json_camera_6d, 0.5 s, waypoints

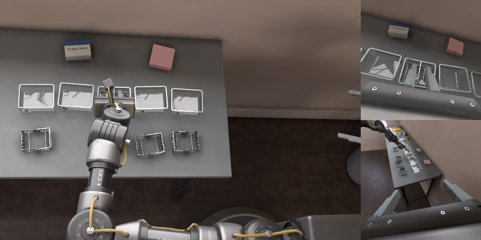R 452 -15 1131, -86 -20 46, 27 -96 8, 110. L -199 -78 1267, -15 -43 89, 98 2 17, 22. Camera 2091, 17 -32 -93
{"right": {"position": [0.452, -0.015, 1.131], "rotation": [-0.429, -0.194, -0.882, 0.271, -0.959, 0.079], "gripper": 0.110}, "left": {"position": [-0.199, -0.078, 1.267], "rotation": [0.096, -0.900, -0.424, 0.985, 0.023, 0.173], "gripper": 0.022}}

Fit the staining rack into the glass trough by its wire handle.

{"right": {"position": [0.452, -0.015, 1.131], "rotation": [-0.429, -0.194, -0.882, 0.271, -0.959, 0.079], "gripper": 0.110}, "left": {"position": [-0.185, -0.049, 1.179], "rotation": [0.093, -0.905, -0.416, 0.985, 0.022, 0.172], "gripper": 0.091}}
